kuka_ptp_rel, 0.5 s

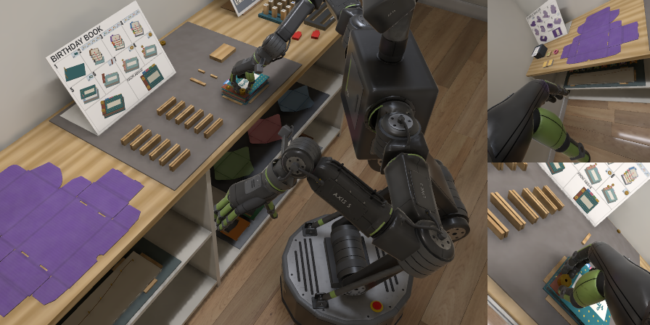R joints 101 82 -125 131 -146 65 -91, 392 -354 860, 1 -1 -100, 93 -37 1, 18, tips 15 31 124, 24 64 126, 7 64 125, -10 40 63, -21 39 57. L joints 88 88 -59 119 85 -83 31, 401 390 1099, 0 0 -100, -100 0 0, 96, tips 15 12 123, 21 -106 124, 4 -106 125, -13 -107 122, -28 -104 102. Torso joints 397. Base. Camera 415 1070 1990, -1 -69 -73, -100 3 -2

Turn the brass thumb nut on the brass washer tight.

R: PTP_REL {A1 -7.28, A2 -21.46, A3 9.98, A4 -11.50, A5 24.73, A6 34.05, A7 55.38}
R: GRIP(1.8)
R: SET_thumb({thumb_x 0.7, thumb_y 2.4, thumb_z -1.2})
R: SET_index({index_x -0.2, index_y -1.3, index_z -1.0})
R: SET_middle({middle_x -0.8, middle_y -1.5, middle_z -1.2})
R: SET_ring({ring_x 0.1, ring_y -0.1, ring_z -3.6})
R: SET_little({little_x 0.1, little_y 0.4, little_z -2.7})
